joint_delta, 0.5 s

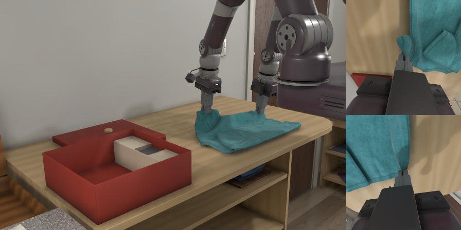R joints -1 33 41 91 0 4 -88, 449 -181 43, 17 0 -99, 99 -1 17, 3. L joints -14 28 49 69 0 27 -87, 490 83 89, 11 -3 -99, -97 19 -11, 4. Torso joints 853. Base. Camera -439 1037 456, 73 -62 -28, -65 -76 -2

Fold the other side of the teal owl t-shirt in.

R499450545558513388483497 L482356575642507391636497 B500500500
